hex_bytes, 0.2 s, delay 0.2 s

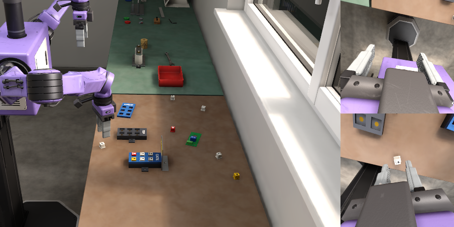R -207 860 1333, 0 100 0, 50 0 -87, 36. L -322 610 1614, 0 100 0, 6 0 -100, 94. Base. Camera 931, 2 50 86, 100 -5 0

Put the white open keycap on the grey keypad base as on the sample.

7DB7FD8F98008008009DA800800800800800800000800800800
